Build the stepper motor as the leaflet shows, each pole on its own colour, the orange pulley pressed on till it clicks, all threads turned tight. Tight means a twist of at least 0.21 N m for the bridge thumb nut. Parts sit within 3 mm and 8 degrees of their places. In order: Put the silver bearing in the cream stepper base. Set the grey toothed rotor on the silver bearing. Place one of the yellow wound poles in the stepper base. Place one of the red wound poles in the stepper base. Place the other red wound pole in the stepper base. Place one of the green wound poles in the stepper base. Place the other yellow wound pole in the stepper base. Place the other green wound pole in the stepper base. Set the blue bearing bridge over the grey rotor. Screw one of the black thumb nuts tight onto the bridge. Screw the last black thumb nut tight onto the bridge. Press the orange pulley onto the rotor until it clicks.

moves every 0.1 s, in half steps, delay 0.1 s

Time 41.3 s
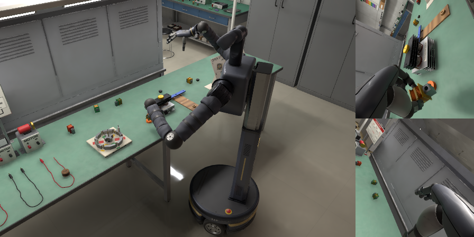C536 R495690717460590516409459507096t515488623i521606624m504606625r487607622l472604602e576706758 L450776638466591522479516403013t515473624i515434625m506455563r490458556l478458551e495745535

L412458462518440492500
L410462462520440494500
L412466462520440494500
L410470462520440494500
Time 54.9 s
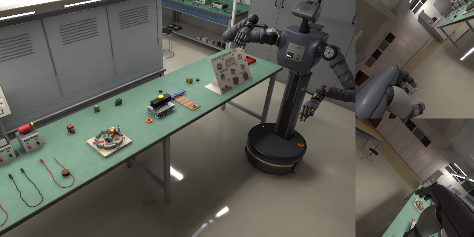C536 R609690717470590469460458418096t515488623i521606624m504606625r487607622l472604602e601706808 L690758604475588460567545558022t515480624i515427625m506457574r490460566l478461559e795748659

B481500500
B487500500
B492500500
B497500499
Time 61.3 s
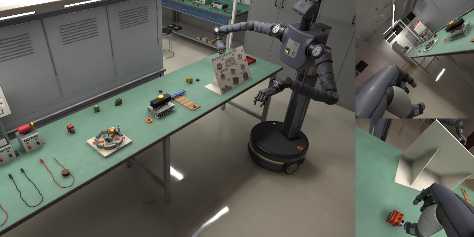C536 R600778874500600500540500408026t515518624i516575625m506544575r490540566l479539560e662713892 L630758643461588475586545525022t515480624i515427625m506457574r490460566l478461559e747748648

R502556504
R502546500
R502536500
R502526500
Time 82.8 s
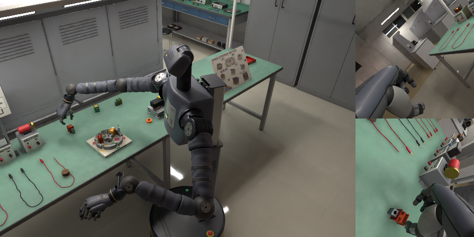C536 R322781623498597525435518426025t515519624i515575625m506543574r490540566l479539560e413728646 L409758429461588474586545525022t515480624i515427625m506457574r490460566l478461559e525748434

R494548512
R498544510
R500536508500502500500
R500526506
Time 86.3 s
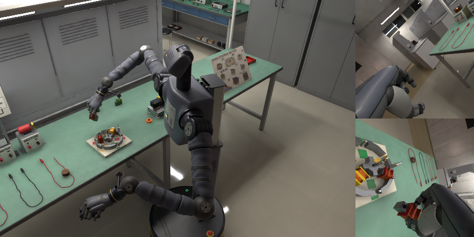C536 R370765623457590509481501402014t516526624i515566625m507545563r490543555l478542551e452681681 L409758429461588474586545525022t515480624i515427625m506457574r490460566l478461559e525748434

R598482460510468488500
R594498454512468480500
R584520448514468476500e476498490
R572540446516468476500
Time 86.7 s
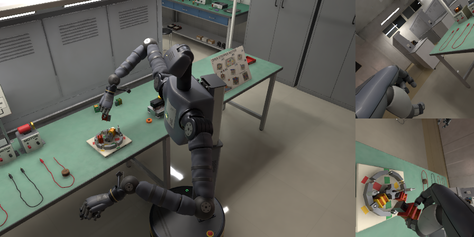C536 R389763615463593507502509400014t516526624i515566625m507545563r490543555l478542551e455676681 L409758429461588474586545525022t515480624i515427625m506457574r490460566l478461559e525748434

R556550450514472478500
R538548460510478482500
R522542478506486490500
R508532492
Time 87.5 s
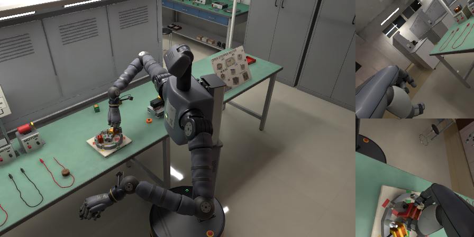C536 R403779604478597511528517405014t516527624i515566625m507545563r490543555l478542551e445699681 L409758429461588474586545525022t515480624i515427625m506457574r490460566l478461559e525748434

hold
hold
hold
R500504498500498498500
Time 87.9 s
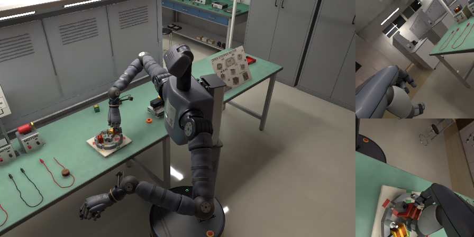C536 R403779604478597511528517405014t516527624i515566625m507545563r490543555l478542551e445699681 L409758429461588474586545525022t515480624i515427625m506457574r490460566l478461559e525748434

R500510498498498496500
R502514498
R502514500
R500514500
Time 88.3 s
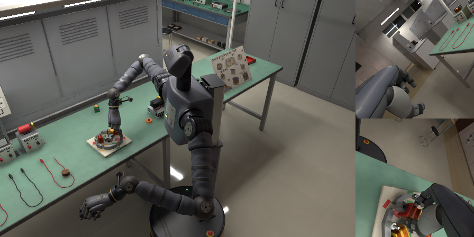C536 R403782603479597510529516406014t516527624i515566625m507545563r490543555l478542551e445704681 L409758429461588474586545525022t515480624i515427625m506457574r490460566l478461559e525748434

R500516500
R502520500
R502522500
R500522500
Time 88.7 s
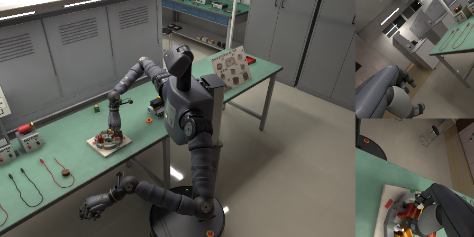C536 R403787604479597510529516406014t516527624i515566625m507545563r490543555l478542551e446708681 L409758429461588474586545525022t515480624i515427625m506457574r490460566l478461559e525748434

R500522500
R500520500
R502516498t503540482
R502508500
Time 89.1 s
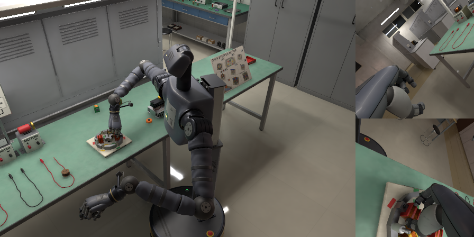C536 R403792603479597510529516406014t515527624i515566625m507545563r490543555l478542551e446713681 L409758429461588474586545525022t515480624i515427625m506457574r490460566l478461559e525748434

R500502500
hold
hold
Rt503531488i506469487
R500498500t501511497i502489497
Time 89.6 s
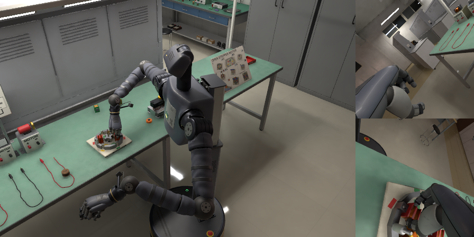C536 R403792603479597510529516406014t514526624i515566625m507545563r490543555l478542551e446714680 L409758429461588474586545525022t515480624i515427625m506457574r490460566l478461559e525748434

Rt500499500i500501500
Rt500498500i500502500
R500498500t500497500i500503500
R500496500t500497500i500503500
R500492500t500496500i500505500m500499505r500498504l500499504
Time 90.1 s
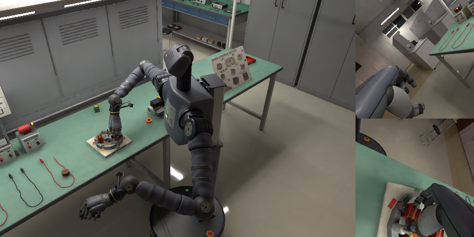C536 R403792604479597510529516406019t514523624i515569626m507545563r490543555l478542551e446713681 L409758429461588474586545525022t515480624i515427625m506457574r490460566l478461559e525748434

R500486500t500498500i500503500m500498507l500499503
R500472500t501499500m500499507r500498507l501498505
R502460500t501500500m500500506r500499504l500500503
R502454500r500500504l500501503
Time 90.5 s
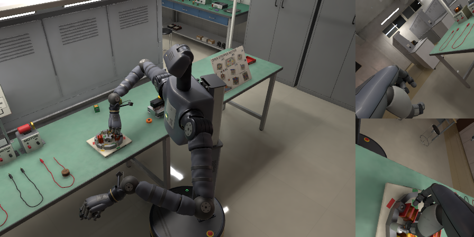C536 R403787603479597510529516406023t515520624i515573626m507543571r490541562l478540555e446707681 L409758429461588474586545525022t515480624i515427625m506457574r490460566l478461559e525748434

R500452496t500501500r500500502l500500502
R490446482r500500502
R480440468m499500501r500500502
R468432458l501500501
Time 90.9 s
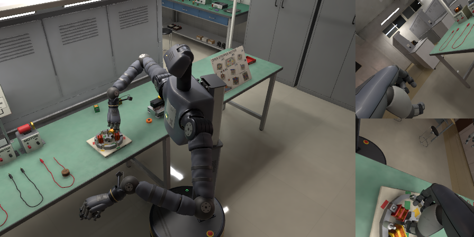C536 R402777602479597510529516406022t515521624i515573626m507543573r490541564l478540558e445704681 L409758429461588474586545525022t515480624i515427625m506457574r490460566l478461559e525748434

R460424456498504500500
R454426462490520506500
R452434472482536514500l500499501
R446442488476546518500r500499500
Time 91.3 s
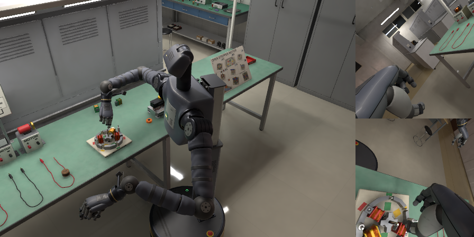C536 R392760592477597507518511402022t515521624i515573626m506543574r490541566l479540559e441720676 L408758429461588474586545525022t515480624i515427625m506457574r490460566l478461559e525748434

R440452506472548520500e526448524
R446472518478540518500e530454524
R460490522486528514500e528492516
R464496526488524512500e528536506
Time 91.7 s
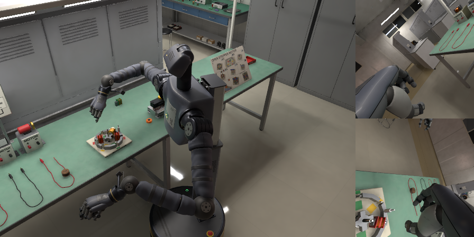C536 R380751594466594500486495401022t515521624i515573626m506543574r490540566l478539559e446713681 L409758429461588474586545525022t515480624i515427625m506457574r490460566l478461559e525748434

R466498530488524510500
R460504544488530508500
R450514566488540506500
R450524582488546504500
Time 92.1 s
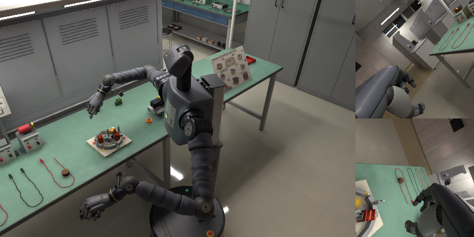C536 R373751600460592499470485406022t515521624i515573626m506543574r490540566l478539559e451723680 L409758429461588474586545525022t515480624i515427625m506457574r490460566l478461559e525748434

R454530588490544504500
R458532588492542502500
R462532590492538502500
R468534592494534502500
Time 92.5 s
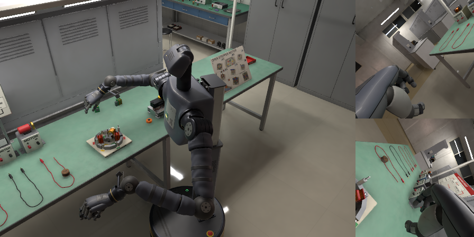C536 R362758622459591506438476425022t515521624i515573626m506543574r490540566l478539559e462738678 L409758429461588474586545525022t515480624i515427625m506457574r490460566l478461559e525748434

R470536592496532500500
R472534592494530490500
R474532594490528476500
R474530596488524464500
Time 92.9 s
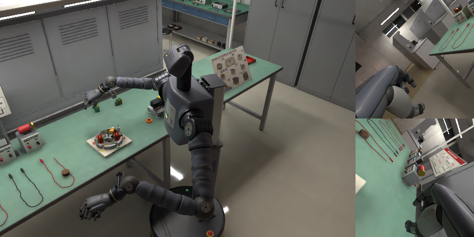C536 R356766643465593510421477443022t515521624i515573626m506543574r490540566l478539559e463740677 L409758429461588474586545525022t515480624i515427625m506457574r490460566l478461559e525748434

R474532598486520458500
R478528600486514462500
R482528602488510470500
R488526598494506482500
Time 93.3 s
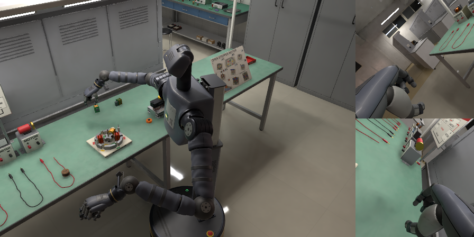C536 R352773665494600502410496456022t515521624i515573626m506543574r490540566l478539559e452730678 L409758429461588474586545525022t515480624i515427625m506457574r490460566l478461559e525748434

R492524592
R496522578
R498516560500500500500
R500510536
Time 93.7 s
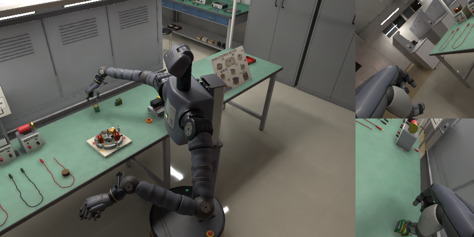C536 R350777682500600500409500457022t515521624i515573626m506543574r490540566l478539559e448729677 L409758429461588474586545525022t515480624i515427625m506457574r490460566l478461559e525748434

R500504514
hold
hold
R500520504t500497500i500502500
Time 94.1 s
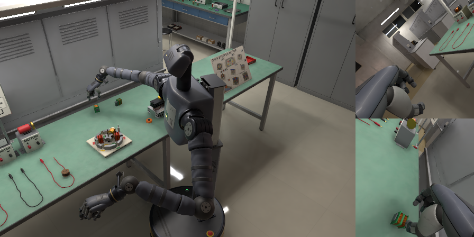C536 R350779686500600500410500457022t515521624i515573626m506543574r490540566l478539559e446729676 L409758429461588474586545525022t515480624i515427625m506457574r490460566l478461559e525748434

R500540510502498500500
R498552508
R498550506
R500544502
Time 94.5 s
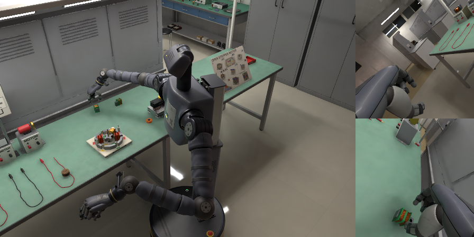C536 R350788688500600500410500457026t515518624i515575626m506543574r490540566l478539559e444734673 L409758429461588474586545525022t515480624i515427625m506457574r490460566l478461559e525748434

R500536502
R500528500
R500518500
hold
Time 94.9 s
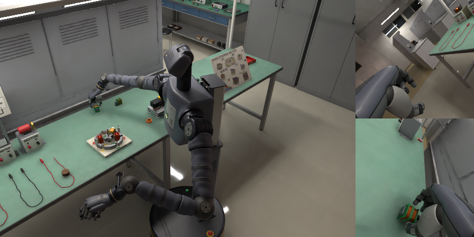C536 R350795688500600501410500457026t515518624i515575626m506543574r490540566l478539559e442736670 L409758429461588474586545525022t515480624i515427625m506457574r490460566l478461559e525748434

hold
hold
hold
R500502500t500505500i500495500
Rt500506500i500494500
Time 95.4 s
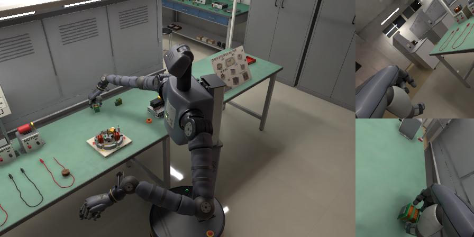C536 R350795688500600501410500457026t515518624i515575626m506543574r490540566l478539559e442736670 L409758429461588474586545525022t515480624i515427625m506457574r490460566l478461559e525748434

Ri500494500
Rt500504500i500494500
Rt500499500i500494500
Ri500493500
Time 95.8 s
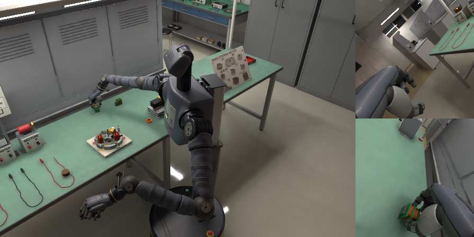C536 R350796688500600501410500457017t515523624i515567626m506543574r490540566l478539559e442736670 L409758429461588474586545525022t515480624i515427625m506457574r490460566l478461559e525748434

Rt501507499i501492498
Rt502525493i503478491m500500498r500501498l500501498
Rt504539485i506466483m501500497r500500497l501500497
Rt505542482i508463480r500500497l501501497
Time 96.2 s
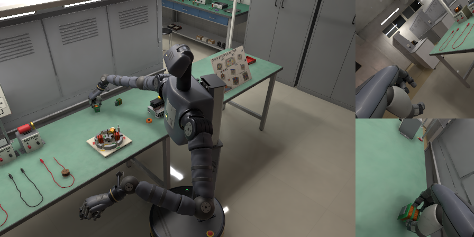C536 R350796688500600501410500457014t515525624i515564625m506543572r490540564l479539558e442736670 L409758429461588474586545525022t515480624i515427625m506457574r490460566l478461559e525748434

R500492500i508462480m500500497r500500497l501501498
R500482500m500500497r500500497l500500498
R500466500m500500497r500500497l500500498
R502458496500498502500m500500497r500500497l500500498
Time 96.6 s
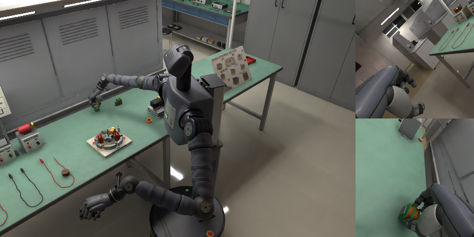C536 R350794688500600501410500457013t515525624i515564625m507543569r490540561l479540555e442736671 L409758429461588474586545525022t515480624i515427625m506457574r490460566l478461559e525748434

R510464484506496510500
R516474470512494520500m500500497r500501497l500501498
R522480464514494524500e574522520
R528476452518492530500m500500497l500501498e586536510
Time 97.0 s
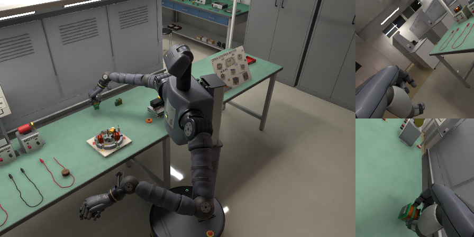C536 R353787683488599508412493453013t515525624i515564625m507543565r490541557l478541552e455737676 L409758429461588474586545525022t515480624i515427625m506457574r490460566l478461559e525748434

R534474434522490538500m500501498r499501499e600544502
R542472418522488540500e600546494
R546468408518486534500
R546470400510484524500m500501499r500502499
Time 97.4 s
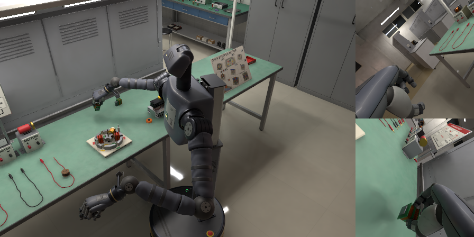C536 R360780667460589521420478444014t515525624i515564625m507544563r490542556l478541551e476746675 L409758429461588474586545525022t515480624i515427625m506457574r490460566l478461559e525748434

R542476398502484510500
R542482398498484500500
R542484398496486496500
R540486398494486492500
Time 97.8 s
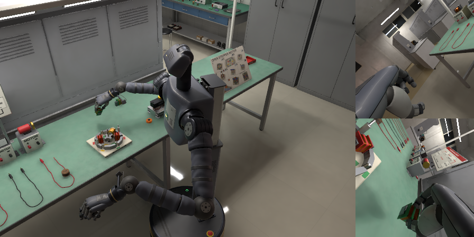C536 R369776645455588517428475435014t515525624i515564625m507545562r490543556l478541551e483750673 L409758429461588474586545525022t515480624i515427625m506457574r490460566l478461559e525748434

R538488398490486484500
R534492396486488472500
R528494398486490456500
R522494408490490448500
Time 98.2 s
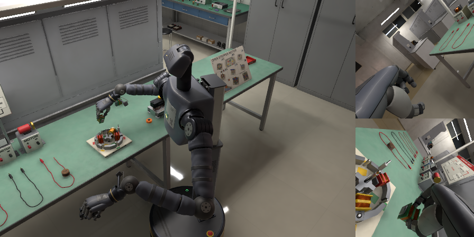C536 R377775621473596505430484431014t515525624i515564625m507545562r490543556l478541551e474748674 L409758429461588474586545525022t515480624i515427625m506457574r490460566l478461559e525748434

R514496424494492452500
R508502448496496464500
R504512476498500480500
R502518494
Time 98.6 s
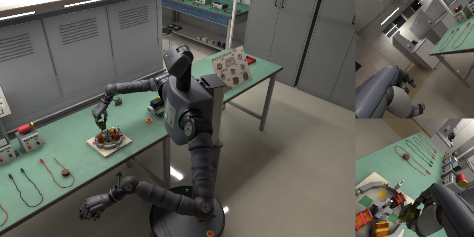C536 R380775609499600502430500428014t515525624i515564625m507545562r490543556l478541551e459742675 L408758429461588474586545525022t515480624i515427625m506457574r490460566l478461559e525748434

R502514502
R500508502
hold
hold
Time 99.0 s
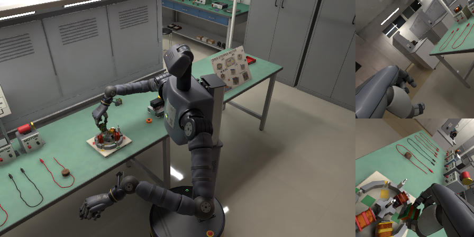C536 R380779609500600501430501428014t515525624i515564625m507545562r490543556l478541551e459742674 L409758429461588474586545525022t515480624i515427625m506457574r490460566l478461559e525748434

hold
hold
R502504500498500502500
R502510500
R500514500
